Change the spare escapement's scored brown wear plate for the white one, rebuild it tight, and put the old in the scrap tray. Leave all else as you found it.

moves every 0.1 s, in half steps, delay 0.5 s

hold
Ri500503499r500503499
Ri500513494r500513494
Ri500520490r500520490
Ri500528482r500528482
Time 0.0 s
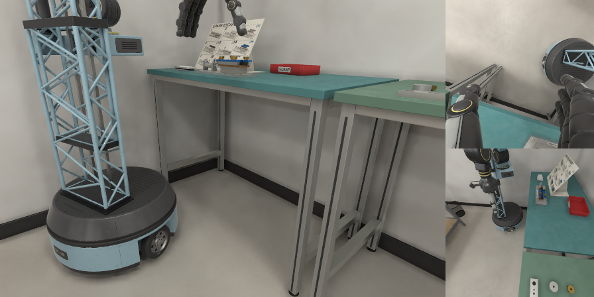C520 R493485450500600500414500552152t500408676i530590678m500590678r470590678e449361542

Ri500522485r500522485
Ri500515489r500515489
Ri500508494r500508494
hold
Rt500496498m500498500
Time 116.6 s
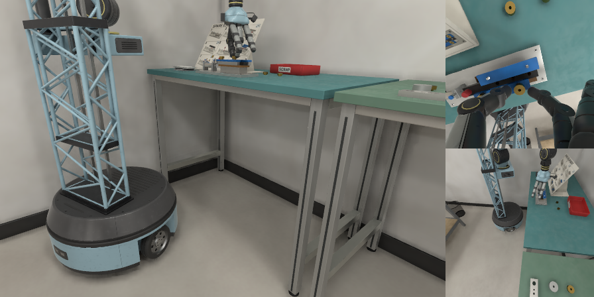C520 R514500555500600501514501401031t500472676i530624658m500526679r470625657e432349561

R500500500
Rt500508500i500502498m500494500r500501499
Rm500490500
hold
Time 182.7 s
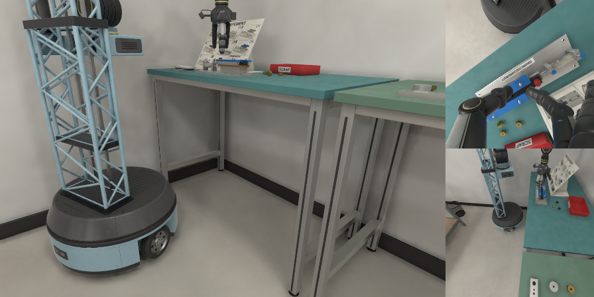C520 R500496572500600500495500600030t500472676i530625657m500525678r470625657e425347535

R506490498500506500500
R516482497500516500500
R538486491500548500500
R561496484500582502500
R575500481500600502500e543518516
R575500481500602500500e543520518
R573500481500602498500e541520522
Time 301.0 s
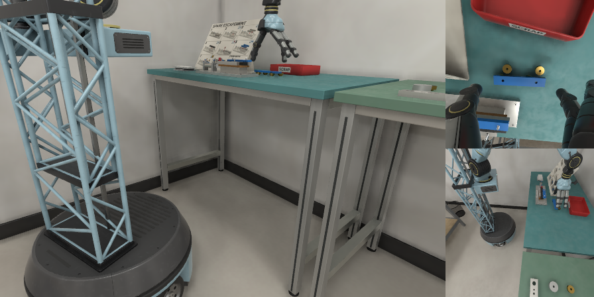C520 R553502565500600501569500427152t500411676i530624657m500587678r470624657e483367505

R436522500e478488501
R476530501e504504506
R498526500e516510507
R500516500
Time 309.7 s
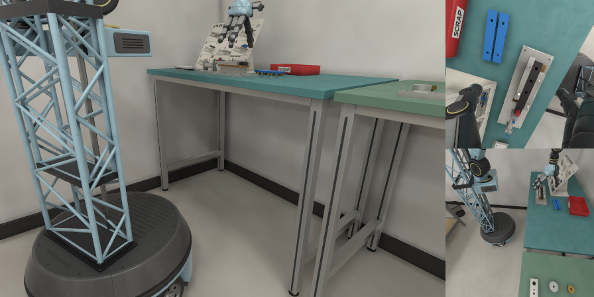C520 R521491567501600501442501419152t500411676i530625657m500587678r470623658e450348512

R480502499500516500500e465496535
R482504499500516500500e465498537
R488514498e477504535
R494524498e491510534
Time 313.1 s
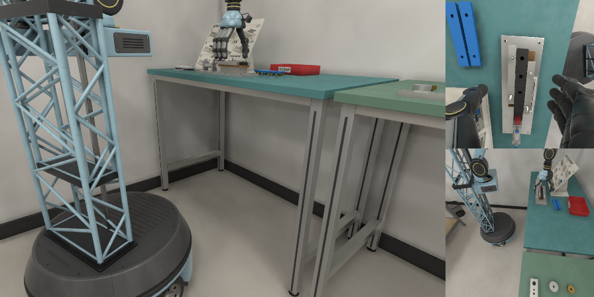C520 R513502566501600500423500436123t500424677i530571678m500570678r470571678e439351532

R500512500t500510500i500495500m500496500r500495500
R500508500t500511500i500496500m500496500r500496500
Rt500511500
Rt500499500i500499500m500499500r500499500
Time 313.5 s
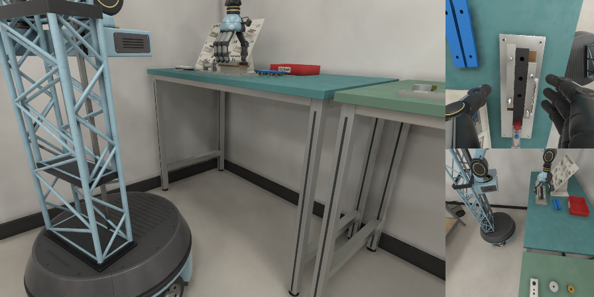C520 R513506566501600500423500436100t500433676i530555678m500556678r470555678e440353534

Rt500506499i500495499m500494499r500495499
Rt500501500i500498500m500498500r500498500
Rt500506500i500495500m500495500r500495500
Rt500507500i500494500m500494500r500494500
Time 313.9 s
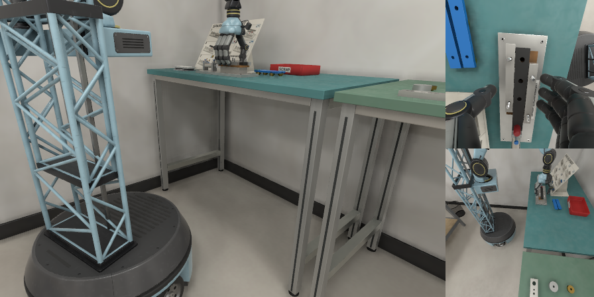C520 R513509566501600500423500436084t500442676i530548678m500549678r470548678e441354535

Rt500510500i500495500m500491500r500490500
Rt500512500i500495500m500495500r500495500
Rt500511500i500495500m500495500r500495500
Rt500505500i500495500m500496500r500501500
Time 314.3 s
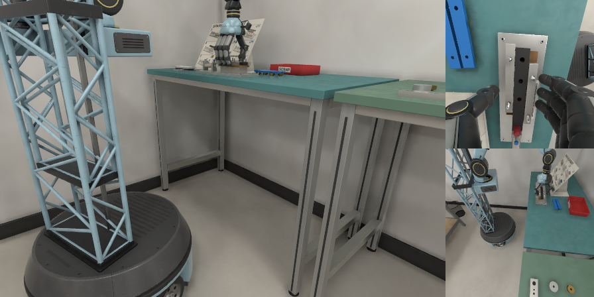C520 R513509566501600500423500436074t500448676i530545678m500545678r470545678e441354535

Ri500499500m500499500r500499500
Rt500509498i500496499m500495499r500495499
Rt500519495i500491498m500490498r500490498
Rt500529491i500485497m500484496r500485497
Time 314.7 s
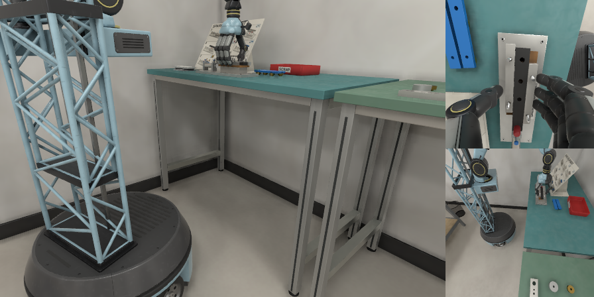C520 R513509566501600500423500436057t500458676i530539678m500538678r470538678e441354535

Rt500527492
Ri500485497m500484496r500485497
Rt500524493i500486497m500485497r500486497
Rt500523493i500487497m500486497r500487497
Rt500522494r500487498
Rt500521495i500488498m500487498r500488498
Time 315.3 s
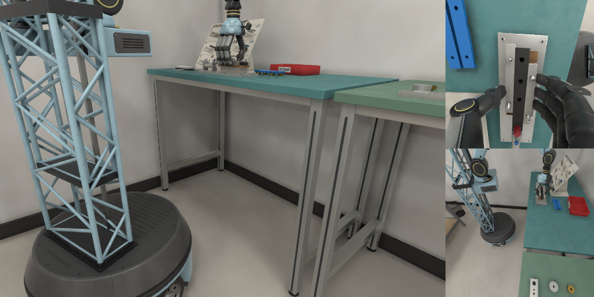C520 R513509566500600500423500436051t500462676i530536678m500536678r470536678e441354535

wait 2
R500486500t500520495i500489498m500488498r500489498
R500472500t500519495m500489497
R500452500t500518495i500490498r500490498
R504440500
R526440503t500517496m500490498
R556450506500498500500
R594472510500496502500t500518496
R618492511500494502500
R630502511500494500500
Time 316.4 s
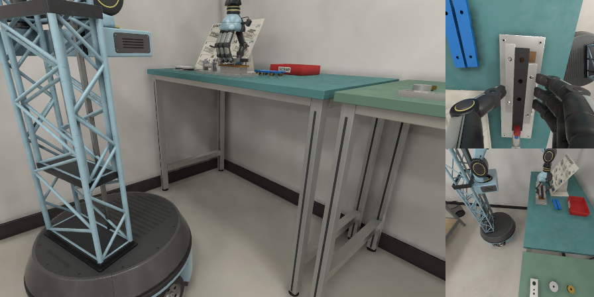C520 R513502565501600500423500436051t500462676i530536678m500536678r470536678e437351532

R628508511500494498500t500517496
R610530510502494498500
R586560507502494498500e577562519
R550580504i500491498e561554516
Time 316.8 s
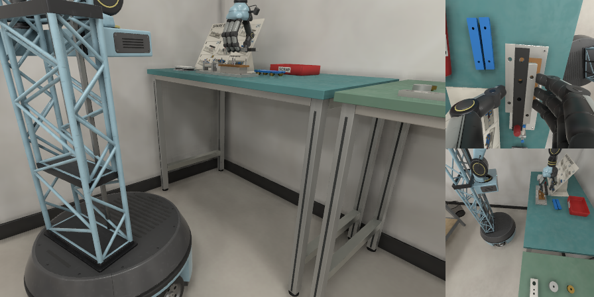C520 R523494567501600500424500435051t500462676i530536678m500536678r470536678e441352532

R520580501e541542516
R502562502e524526513
R500540500
R498518500
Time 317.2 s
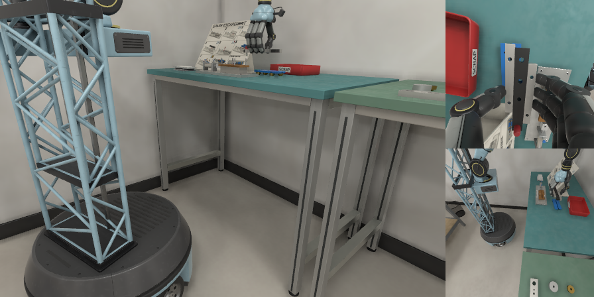C520 R549497569500600499427499432052t500461676i530536678m500536678r470536678e458364539

R498506500
hold
hold
hold
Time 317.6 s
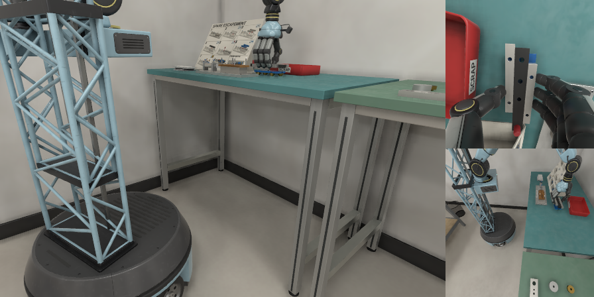C520 R556514570500600500428500431052t500461676i530536678m500536678r470536678e468375543

hold
hold
R498500500
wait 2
R498500500
hold
R498502500
R500504500
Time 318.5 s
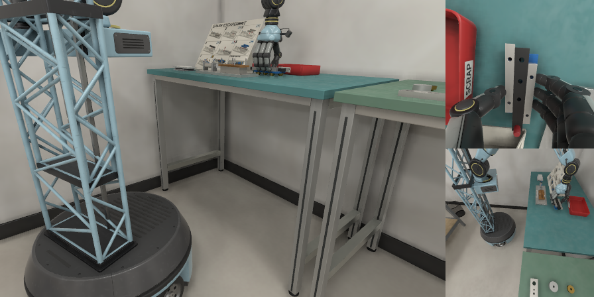C520 R556515570501600500428500431051t500461676i530536678m500536678r470536678e468375543

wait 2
Rt500509498i500495499m500495499r500495499
Rt500499500i500499500m500499500r500499500
Ri500501500m500501500r500501500
hold
Rt500499500i500501500m500501500r500501500
Ri500501500m500501500r500501500
Rt500495500i500505500m500506500r500506500
Rt500491500i500509500m500510500r500510500
Rm500508500r500508500
R500500500t500495500i500505500
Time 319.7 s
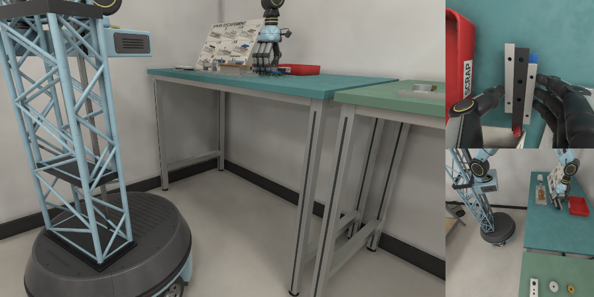C520 R556516570501600500428500431055t500459676i530538678m500537678r470537678e469375543

hold
hold
hold
hold
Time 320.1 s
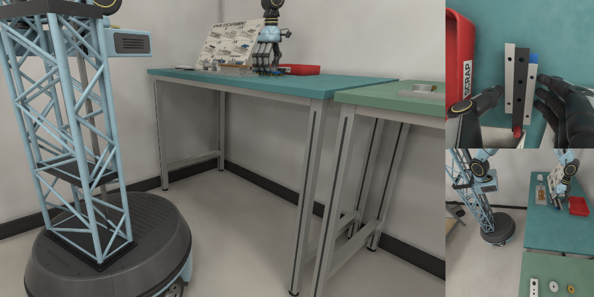C520 R556516570501600500428501431067t500454676i530543678m500544678r470544678e469375543

R500498500
R500496500
R500490500
R500480500
R500458500
R498432500
R486412497
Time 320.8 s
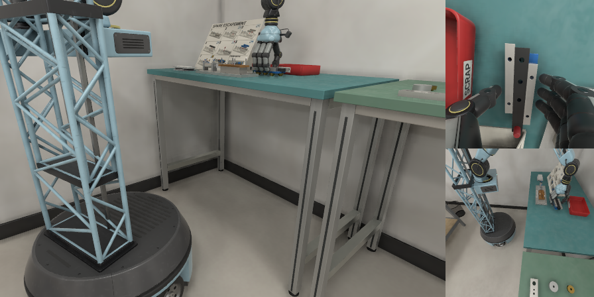C520 R556516570501600500428501431072t500451676i530546678m500546678r470546678e469375543

R464402495500502502500
R432416491498504502500
R400450488498506500500
R376480487500506500500
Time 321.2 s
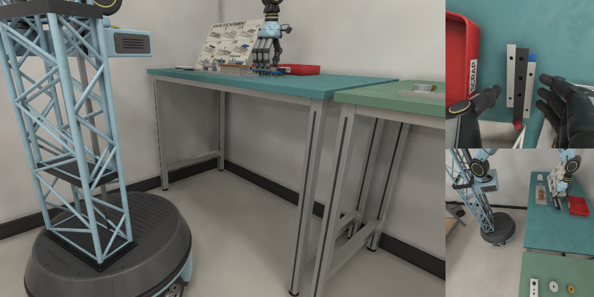C520 R556509570501600500428501431072t500451676i530546678m500546678r470546678e467373542

R370494485500506502500e421444461
R380502485498506502500e433454463
R398510488498504502500e447468474
R428520493498502502500
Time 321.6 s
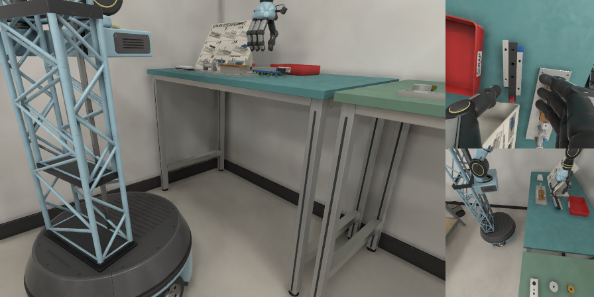C520 R546492568501600500427501432072t500451676i530546678m500546678r470546678e456362537

R466526497
R492526500
R500518500
R500510500
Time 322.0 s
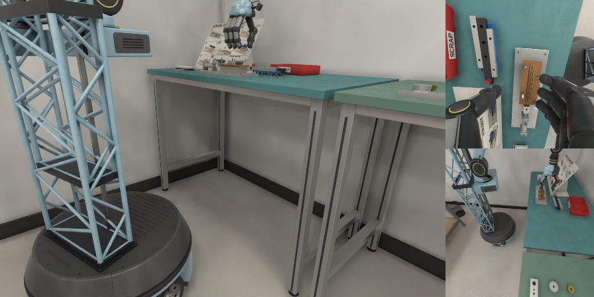C520 R521491565501600500423501436072t500451676i530546678m500546678r470546678e439350529

R500506500
R502504500
hold
hold
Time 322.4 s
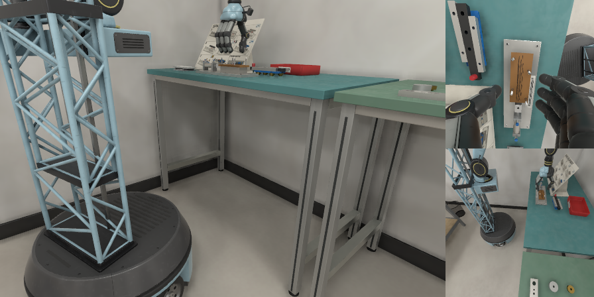C520 R514496565501600500423500436072t500451676i530546678m500546678r470546678e435349529

R500500500
hold
Rt500498501i500505501m500502501r500505501
Rt500487504i500518501m500513503r500518501
Rt500471504i500550496m500528503r500550495
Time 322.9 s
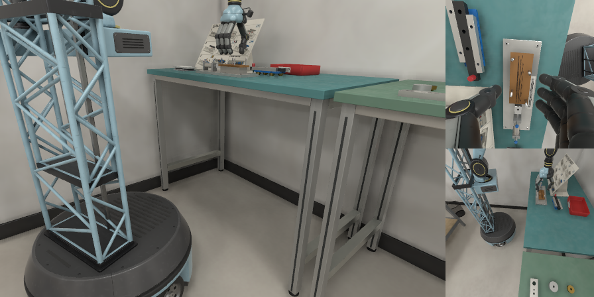C520 R514497565500600500423500436072t500451676i530546678m500546678r470546678e436349530

Rt500462500i500564486m500537500r500564486
Rt500471498i500553483m500532497r500553483
Ri500529484r500531484
Rt500489497i500512491
Rt500493498i500509492r500506495
Ri500507494r500505496
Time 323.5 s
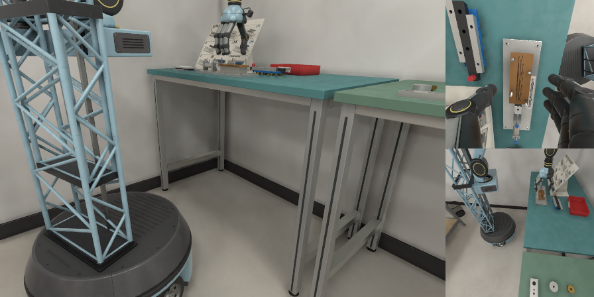C520 R514497565500600500423500436108t500434680i530577679m500565682r470577679e436349530

R500504500t500502499m500497499r500506495
R498510500t500507500m500493500
R498516498500502500500t500510500m500491500
R498520498t500510500m500490500
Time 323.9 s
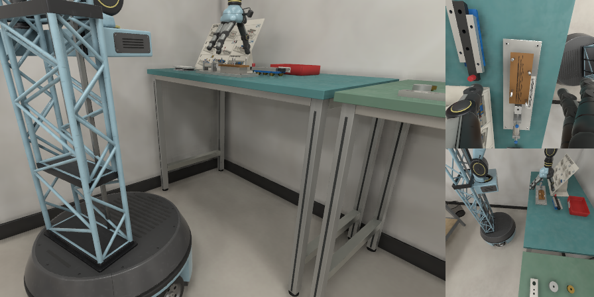C520 R514497565500600500423500436152t500409677i530620661m500590678r470619662e436349530

R498522500t500509499m500490499
R498522500t500508499m500489499
R498522500t500507499m500489499
R498520498t500506500m500489500
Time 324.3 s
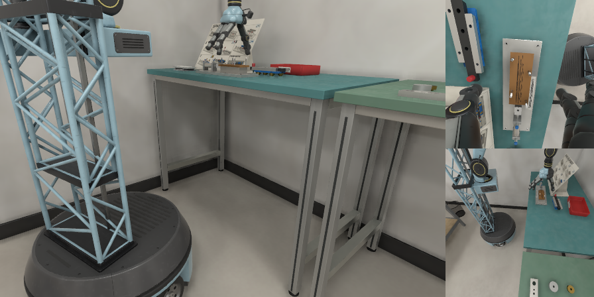C520 R514499565500600500423500436146t500414677i530625657m500583679r470623659e437350531

R500520500t500507500m500489501
R500522500t500507500m500489501
R500522500t500508500m500489500
R500522500t500509500m500489500
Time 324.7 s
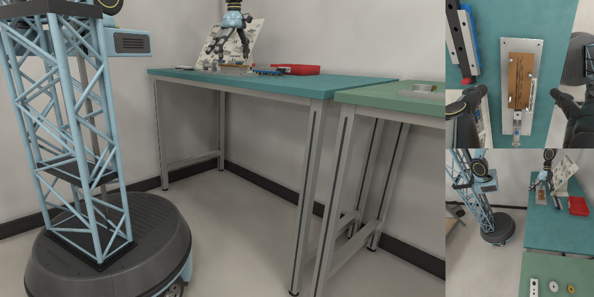C520 R514503564500600500423500437125t500423676i530625657m500572678r470623658e438351532

R500520500t500509500m500489500
R500518500t500509500m500495500
R500512500t500509500m500496500
Rt500509500
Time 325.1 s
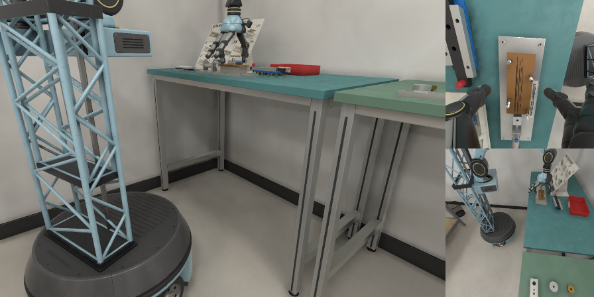C520 R513508564500600500423500437103t500431676i530625657m500557678r470623658e441354535

Rt500509500
R500500500t500499500m500497500
Rt500505499i500496503m500487498r500499500
Rt500502500i500501500m500499500r500502498
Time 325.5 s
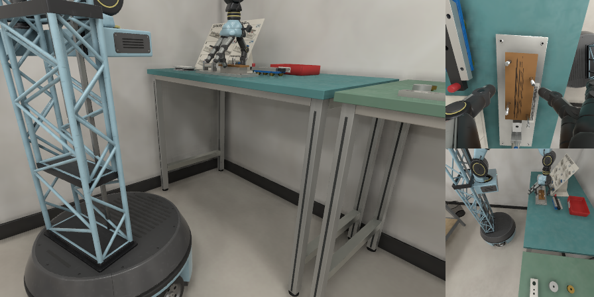C520 R513512565500600500423500437084t500441676i530625657m500548678r470623658e443355537

Rt500506500m500499500r500502498
Rt500508500m500500501
Rt500510500m500495500
Rt500512500
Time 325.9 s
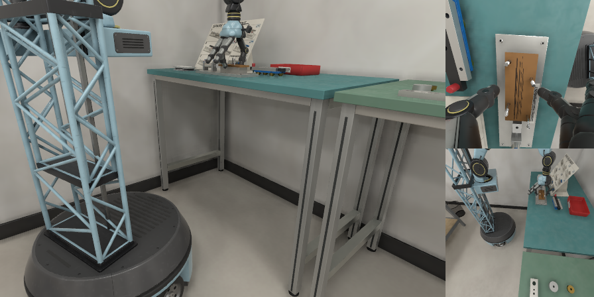C520 R513512565500600500423500437075t500446676i530624657m500544678r470623659e443355537

Rt500505500m500495500
Rt500505500m500496500
Rt500505499i500499501m500492499r500502498
Rt500512497i500494505m500482495r500499501
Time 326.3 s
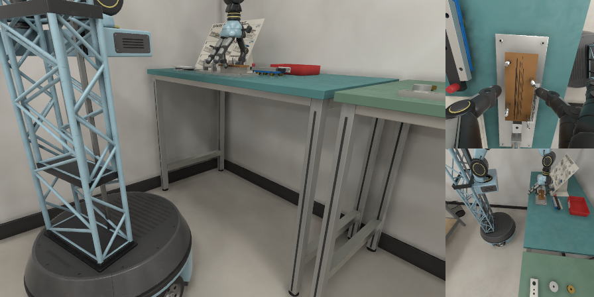C520 R513512565500600500423500437064t500454676i530625657m500541678r470622660e443355537

Rt500519495i500493506m500471491r500495504
Rt500519495i500492506m500471491r500492506
Rt500521495i500492506m500470491r500491507
Ri500492506r500492506
Ri500492505r500492505
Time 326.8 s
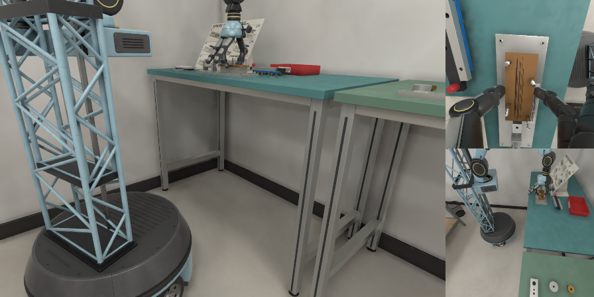C520 R513512565500600500423500437055t500459676i530624657m500537678r470621660e443355537

Ri500492505r500496503
Rt500520495i500492505r500497502
Ri500492505r500496502
Ri500492505r500499500
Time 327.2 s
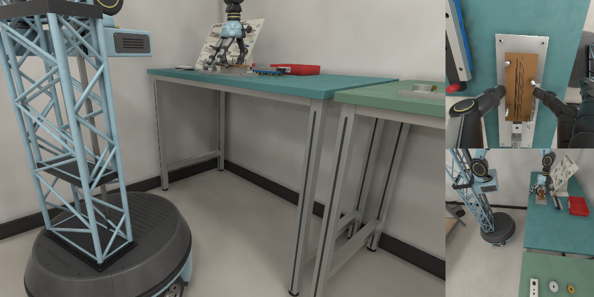C520 R513512565500600500423500437052t500461676i530614665m500536678r470612667e443355537

R500498498i500491504r500499500
Ri500493503r500497502
Ri500495502r500494503
hold
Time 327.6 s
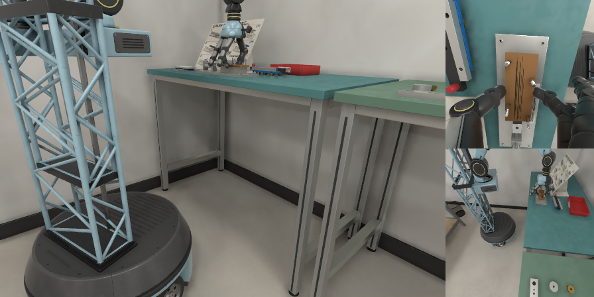C520 R513512565500600500423500437052t500461676i530606670m500536678r470608670e443355537

hold
R500486500r500497501
R500470500r500496501
R500448500
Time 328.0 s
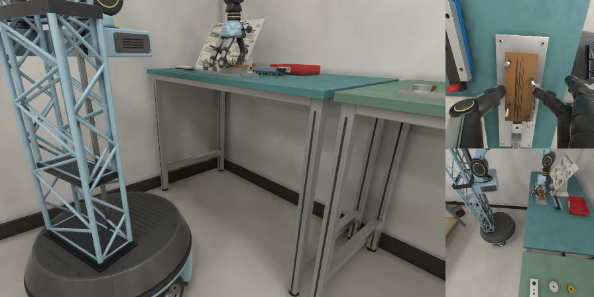C520 R514512564500600500423500437052t500461676i530596675m500536678r470604672e443355537

R504436502m500471491r500497501
R522430509500496500500
R547436518500492500500
R587462533500484500500e542520510
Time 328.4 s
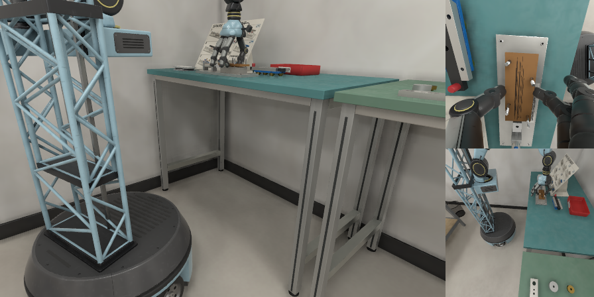C520 R514510564500600500423500437052t500461676i530595676m500536678r470598675e442355536

R614488544500476502500e573544529
R628502551500472502500e587560537
R630502551500472500500e587564535
R628500549502472498500
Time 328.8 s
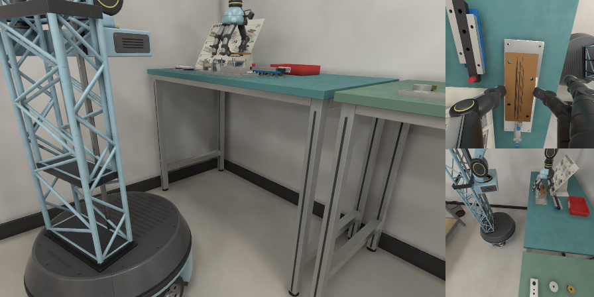C520 R516497566501600500424501435052t500461676i530595676m500536678r470595676e437351532

R630500549502472498500
R628502549502476498500
R624500549502480498500
R614502544502488498500
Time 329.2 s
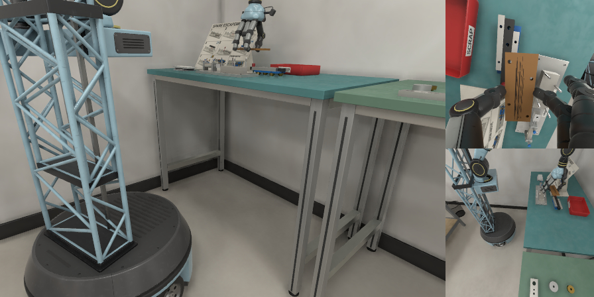C520 R540494575499600499436499423052t500461676i530595676m500536678r470594676e450358536

R605502540
R593512538
R579534531
R559550522
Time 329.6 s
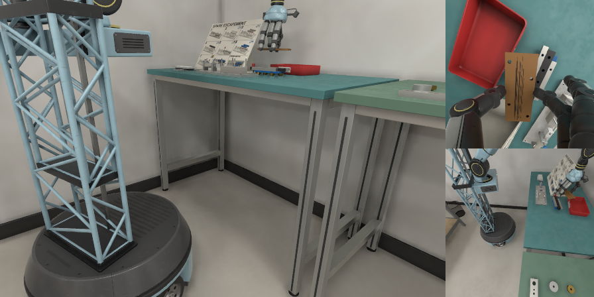C520 R566494585499600499451499413052t500461676i530595676m500536678r470594676e468374543

R530548513
R508532504
R500520500
R500512500
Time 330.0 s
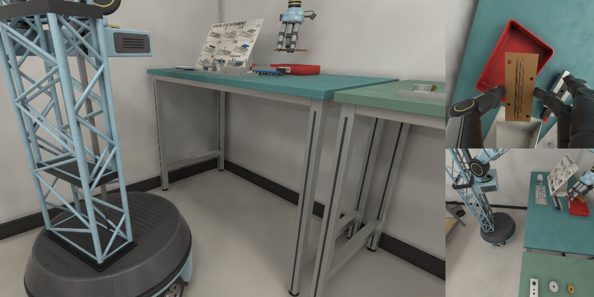C520 R589496594499600499454499411052t500461676i530595676m500536678r470594676e488399547

R500508500
hold
R498500500
R500500500
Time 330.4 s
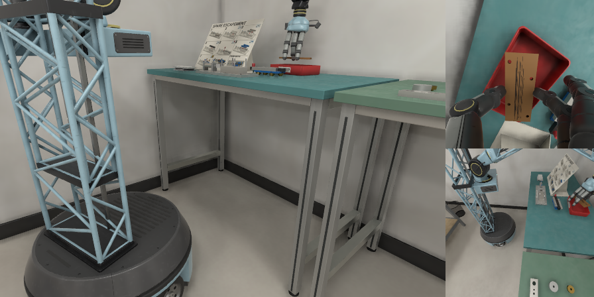C520 R593504595500600500454500411052t500461676i530595676m500536678r470594676e492407548

hold
hold
Ri500510495r500510495
Ri500512494r500512494
Ri500511494r500511494
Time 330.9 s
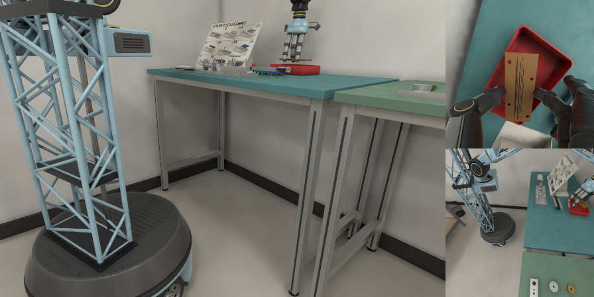C520 R593506595500600500454500411052t500461676i530595676m500536678r470594676e491407548

Ri500511493r500511493
Ri500511493r500511493
Ri500511493r500511493
Ri500511492r500510493
Ri500510492r500509493
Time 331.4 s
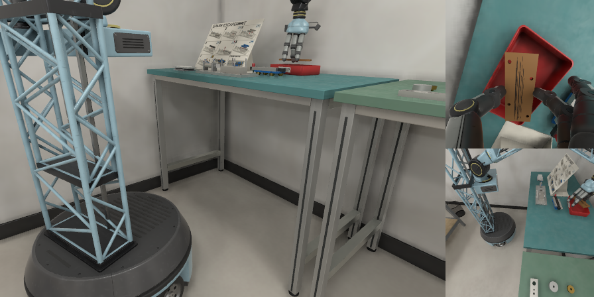C520 R593506595500600500454500411052t500461676i530604672m500536678r470603672e491407548

hold
hold
R498508498
R498516498
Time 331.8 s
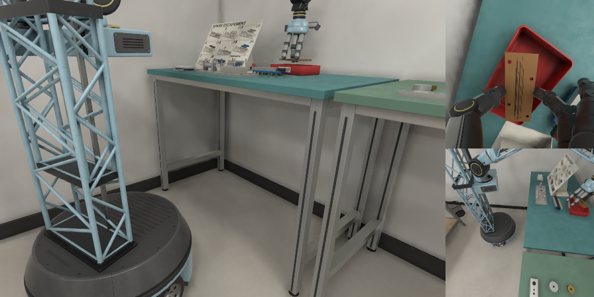C520 R593506595500600500454500411052t500461676i530616664m500536678r470616664e491407548

R500526498500502500500
R500530498
R500534498
R500534500
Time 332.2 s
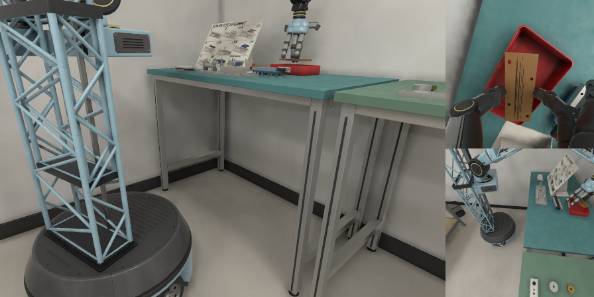C520 R593506595500600500454500411052t500461676i530624657m500536678r470623658e491407548

R500532500
R500526500
R498514500
R498508500
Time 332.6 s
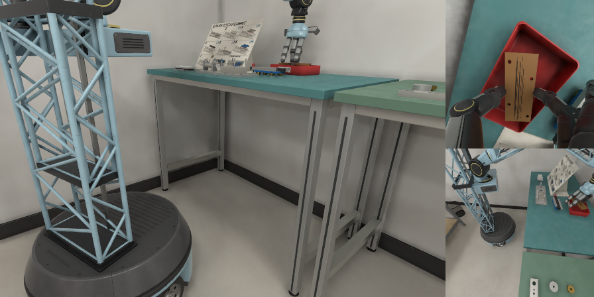C520 R593511595500600500453500412052t500461676i530624657m500536678r470623658e492408549

hold
hold
hold
Rt500515497i500501499m500478494r500503498
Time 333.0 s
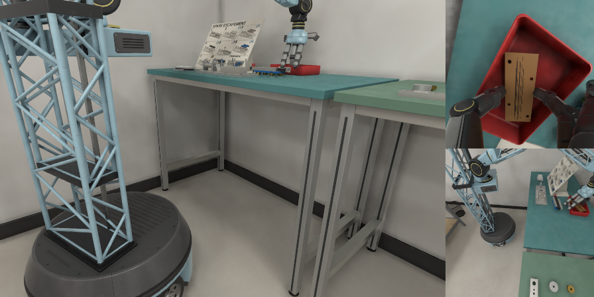C520 R593518595500600500453500411052t500461676i530624657m500536678r470623658e493412550

Rt500505499m500492499r500501499
Rt500499500i500499500m500500501r500499501
Ri500499501m500501500
Rt500499500
Rt500499500m500500499
Rt500498500m500501499
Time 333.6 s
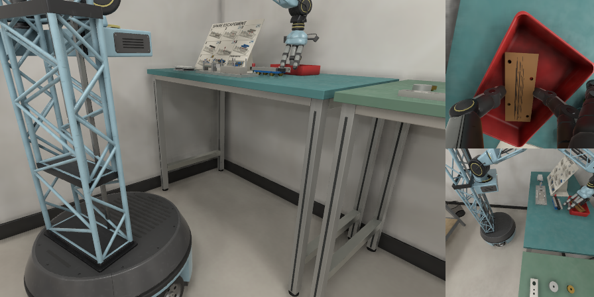C520 R593518595500600500453500411052t500461676i530625657m500536678r470625657e493412550

Rm500502500r500501499
hold
Ri500501499
Rr500501499
